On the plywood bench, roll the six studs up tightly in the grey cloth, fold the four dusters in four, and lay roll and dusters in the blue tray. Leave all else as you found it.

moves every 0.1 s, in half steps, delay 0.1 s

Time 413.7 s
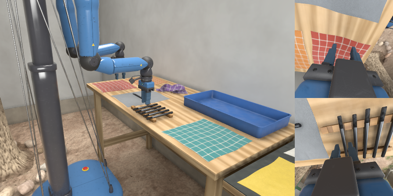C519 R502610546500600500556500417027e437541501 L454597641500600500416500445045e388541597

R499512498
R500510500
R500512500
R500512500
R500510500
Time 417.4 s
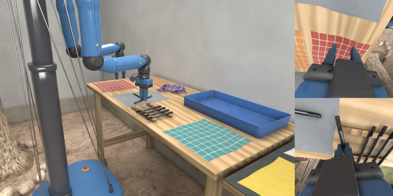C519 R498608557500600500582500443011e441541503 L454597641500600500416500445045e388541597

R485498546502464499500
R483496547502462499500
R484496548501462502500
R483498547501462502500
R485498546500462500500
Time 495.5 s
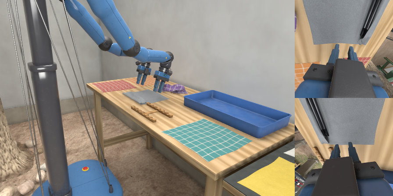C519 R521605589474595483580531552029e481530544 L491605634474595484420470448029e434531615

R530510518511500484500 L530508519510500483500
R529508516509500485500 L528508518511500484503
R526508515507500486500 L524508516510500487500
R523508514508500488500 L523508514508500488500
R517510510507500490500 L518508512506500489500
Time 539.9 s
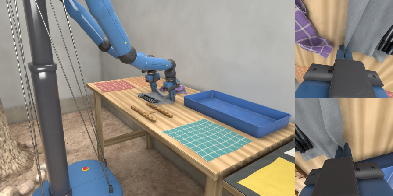C519 R546617585514599509583483553007e477537532 L517617629514599509417517447006e436532607

hold
hold
hold
hold
hold
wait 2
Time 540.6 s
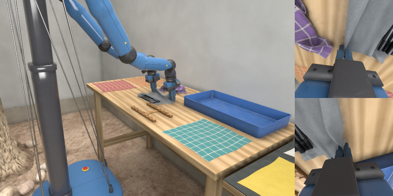C519 R546617585515599509583483553007e477537532 L517617629514599509417517447006e436532607

hold
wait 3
R500500500500500500507 L500500500502500499507
hold
L500500500500500500500
hold
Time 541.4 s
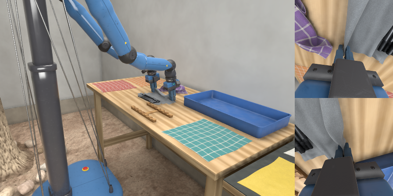C519 R546617585514599509583483554013e477537532 L517617629514598510417518447013e435532606

R500500500500500500510 L500500500500500500511
hold
hold
hold
R498498501 L500498500
R498492501 L500492500
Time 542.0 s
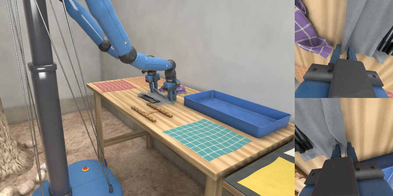C519 R546617585514599509583483553023e478537532 L517617629514598510417517447024e436532606

R499486498 L497486499
R497476497 L497478497
R497466497 L497468497
R495462498 L495464498
R495460498 L495464498
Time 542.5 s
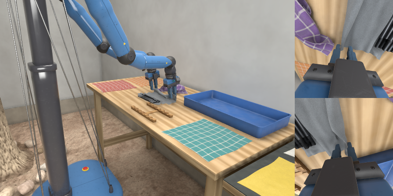C519 R546611585515598509583483553023e476538531 L517611629515598510417518447024e433534606

R494468496 L497468497
R494478496500500500503 L494474496
R488490499498500501500 L492482497
R480496500499500503510 L488488497
R469500503497500503500 L480492500498500501500
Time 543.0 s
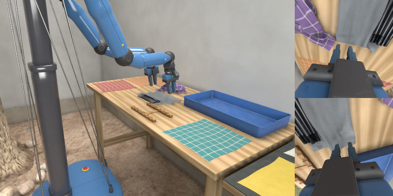C519 R543605584514599509583483554033e473540529 L515604628515598510417518447024e429536605

R457500506497498503510 L472492501497500503500
R446500511496498506500 L467492504
R438500514495498509511 L460492504499500503503
R432500514495498509500 L456494504498500505500
R430500515494498507510 L454494505496500506500
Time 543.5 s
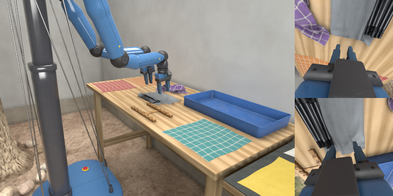C519 R529605587509599506583490555054e468542528 L506602629512599508417515447024e422540604

R433502516494498507500 L450494506496498506500
R437502515495498509507 L447494508498498505503
R441502515497498508500 L445496509498500505500
R448502512496498506500 L445496509496500506500
R459502507496498506500 L447496508496500506500
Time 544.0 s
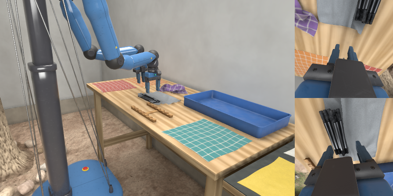C519 R512606591502600501582498557071e461544528 L492601631507600505416509446028e412544603

R474502505 L447498508496500506500
R485506505 L449498507496500506503
R492512501501500502503 L451498508
R496516500 L455498507497500503500
R497520499 L459498507498500505500
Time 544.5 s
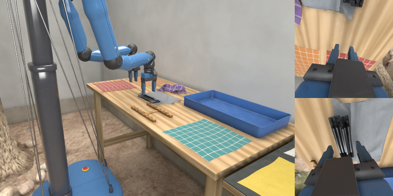C519 R506607592500600500582500558071e459545528 L479600633503600502416504446031e403547602

R498520501 L464498507498500505500
R498516501 L469500505
R498508501 L482500504
hold
hold
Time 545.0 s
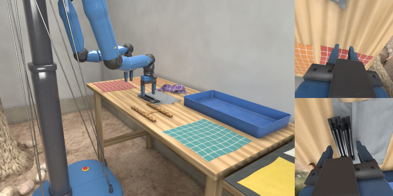C519 R506612592500600500582500558074e459544528 L470600634501600500416501446031e397548601

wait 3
R500500500
hold
hold
R500506500
R500512500
R500514500
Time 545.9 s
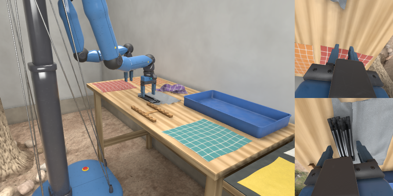C519 R506613592500600500582500558074e459544528 L470600634500600501416501446031e397548601

R500516500500500500497
R500518500
R500516500
R500512500
R498508501
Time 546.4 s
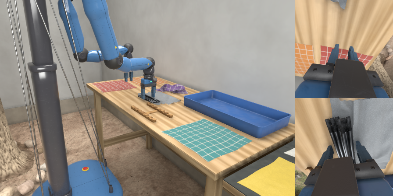C519 R506617592499600500582501558071e460544528 L470600634500600501416501446031e397548601

R498504501
hold
hold
R500500500500500500495
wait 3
R499498498
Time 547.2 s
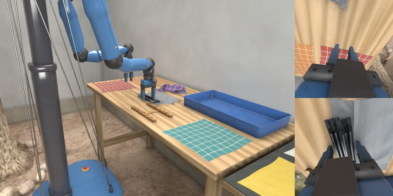C519 R506618592500600500582500558067e460544529 L470600634500600500416501446031e397548601

hold
hold
R500500500500500500495
hold
hold
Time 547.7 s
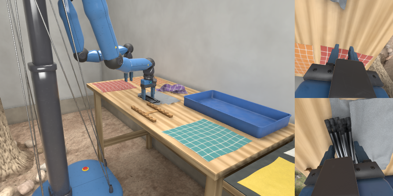C519 R506618592500600500582500558062e460544529 L470600634500600500416501446031e397548601

R500500500500500500497
hold
hold
hold
R499504498
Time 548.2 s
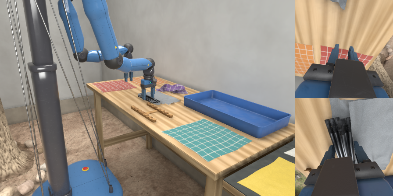C519 R506618592500600500582500558061e460544529 L470600634500600501416501446031e397548601

hold
R499506498
hold
hold
R496506502
R495506502
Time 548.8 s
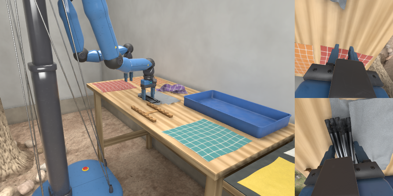C519 R506618592500600500582500558061e460544529 L470600634500600501416501446031e397548601

R491504504
R485504506
R484504507
R484504507
R482504508
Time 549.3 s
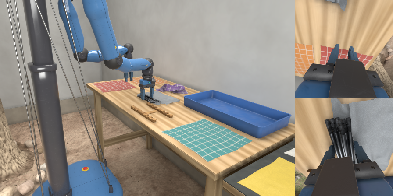C519 R504619593500600500582500558061e459544529 L470600634500600501416501446031e397548601

R482504508
R484504507
R485504506
R487504506
R491504504
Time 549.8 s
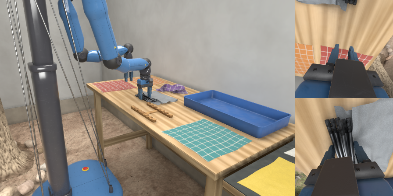C519 R500619595500600500582500558061e458544529 L470600634500600501416501446031e397548601

R492502501
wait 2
R498502501
R496502502
R495502502
R491502504 L496500502
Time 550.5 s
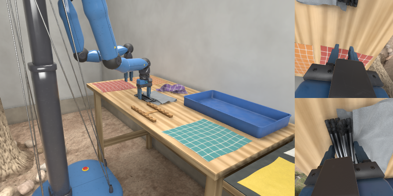C519 R499619596500600500582500558061e458544529 L470600634500600501416501446031e397548601

R488502507 L495500502
R484502509 L495500502
R482502510 L493500503
R481502511500502500500 L490500502
R481502511 L490500502
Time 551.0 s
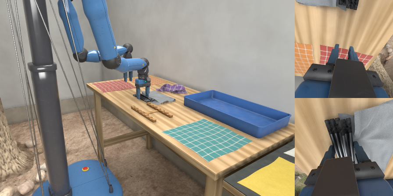C519 R496619597500600500582500558061e457544530 L469600635500600501416501446031e397548601

R480502509 L493498503
R480502509 L491498504
R480502509499502503500 L490500502
R481502506 L488500503
R480502504 L488500503
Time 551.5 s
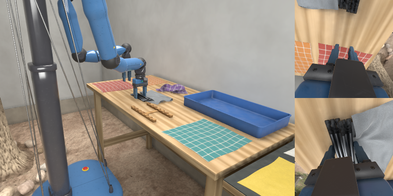C519 R492619600500600500583500556061e456544531 L466600635500600501416501446031e395549600

R481502502 L488500503
R482502499 L486500504
R485502496 L487500506
R484502494500502500500 L487498506
R484502494 L486498504
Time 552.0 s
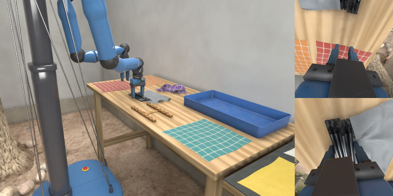C519 R488619600500600500583500556061e454545530 L463600637500600500416501446031e392549599

R483502492 L486500502
R483500490 L486500502
R483500490 L486500504
R483500490 L486500504
R483502490 L486500504
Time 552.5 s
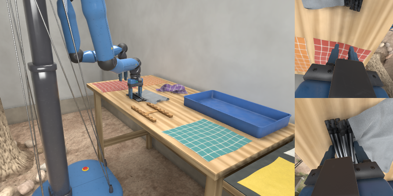C519 R484619598501600500583499555061e452546526 L459600638500600500416501446031e390549598

R483502490 L486500504
R481500491 L486498504
R480500489 L486498504
R482502488 L488500503
R482502488 L488500503
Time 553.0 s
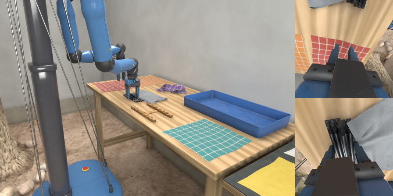C519 R479619596501600500583499555061e449547523 L455599639500600500416501446031e387549597

R479502487499502503500 L486500504
R479502487 L486500504
R480502489 L488500503
R480502489 L490498502
R479502487 L490498502
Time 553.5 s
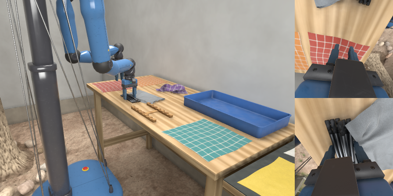C519 R475619593500600500584500555061e447548519 L452600640500600500416501446031e385549596

R479502487 L490500502
R481502486 L490500502
R482502488 L490500502
R482502488 L492500501
R482502488 L493498503
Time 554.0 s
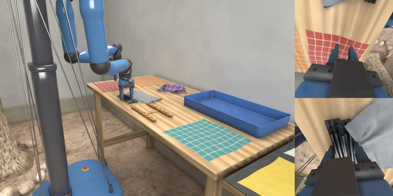C519 R469619590500600500584500555061e445549515 L450600640500600501416501446031e384549595

R483502490 L495498502
R484502489 L496500500
R484502489 L496500500
R485502491
R485502491
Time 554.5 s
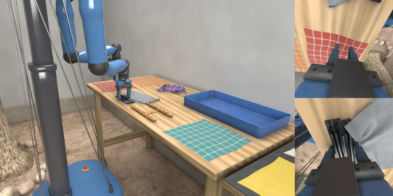C519 R465619588500600500584500555061e444549512 L448600641500600501416501446031e383549594

R488502492
R488502492
R490502493
R490502493
hold
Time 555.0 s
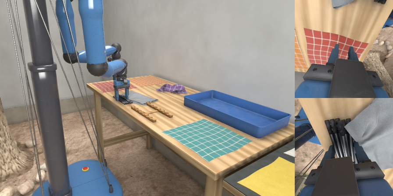C519 R463619586500600500584500555061e443549509 L448600641500600501416501446031e383549594

hold
hold
R499502498500502500504
hold
R499502498498500501508
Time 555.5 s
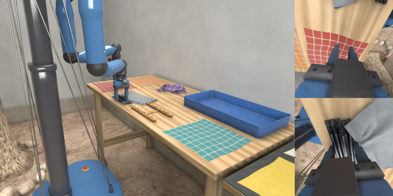C519 R462619586500600500584500555061e443549509 L448600641500600501416501446031e383549594

hold
R501498502
R501492502
R501482502
R500472500
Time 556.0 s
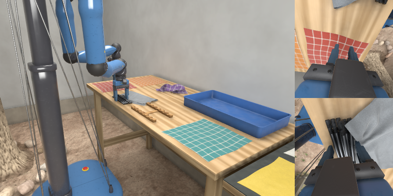C519 R462618585500600500584500554069e443549509 L448600641500600501416501446031e383549594

R500466500
R500464500
R500468500
R500472500
R504478498
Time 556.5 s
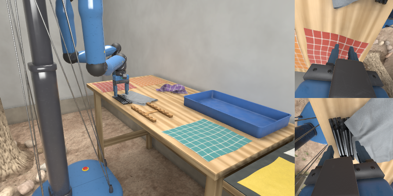C519 R462610585500600500584500554069e443549508 L448599641500600501416501446031e383549594

R509486496500498500500
R518490490500496500494
R527490482500496500500
R535490476500496500487
R543492473500494500500
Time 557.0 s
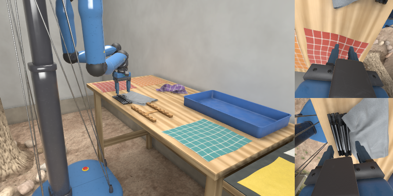C519 R466605583500600500583500556069e443549507 L448600641500600501416501446031e383549594

R550492469500492500480
R554492468500490500500
R555494467500490500493
R555494465499492498500
R553494466499492498494
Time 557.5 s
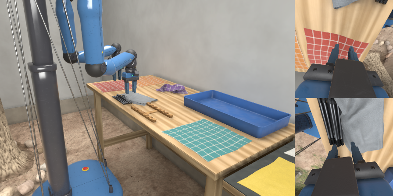C519 R479603575499600500578500563042e442549505 L448600641500600501416501446031e383549594

R549496468500492500500
R543498474500494500496
R536498478499496498500
R524498485499496498500
R510498493
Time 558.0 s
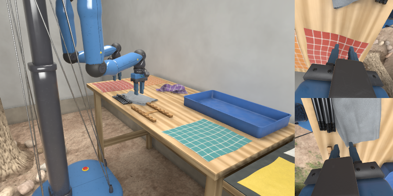C519 R492602567499600500574500567032e442549505 L448600641500600501416501446031e383549594

R502500499
hold
hold
R501502502500498500500 L505502491498498501500
R500504504 L511504480498494501500
R501506506500496500500 L516504471500492500500
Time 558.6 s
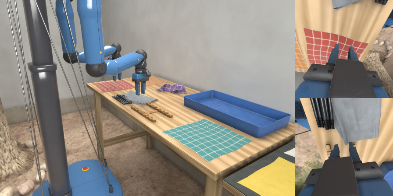C519 R494603566500600500573500569032e443549505 L448600640500600500416500445031e383549594

R501506508500496500500 L518506466500492500500
R502508510500496500500 L521508463500492500500
R502510510500494500500 L522510460500490500500
R502512510500492500500 L525510456500488500500
R502512510500494500500 L525512456500490500500
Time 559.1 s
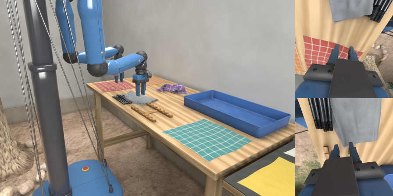C519 R494605568500600500570500571032e444549507 L454602631500600500421500438031e383549594

R500512509500494500500 L525512458499490498500
R501512508500494500500 L525512458499490498500
R502512510500494500500 L524514459500490500500
R502512510 L521514463500490500500
R501514506500496500500 L516514467499492498500
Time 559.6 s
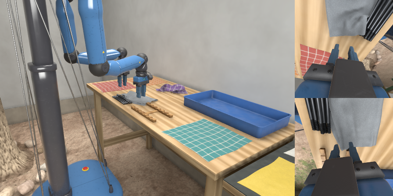C519 R494608571500600500565500576032e445549509 L461605619500600501428500431031e385549595

R501512506 L514512472499494498500
R500512504500498500500 L511514480498496501500
R500512504500498500500 L509514485
R501512502 L505514491500498500500
R501512502 L502514495
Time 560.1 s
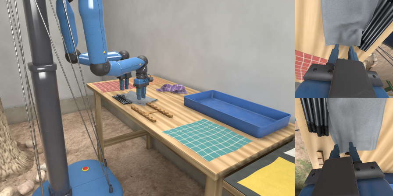C519 R495612573500600499563501577032e446549510 L464610612499600500432500427031e386549595

R500512500 L501518497
R500514500 L501520497
R500514500 L501518497
R501512502 L501518497
R498512501 L501518497
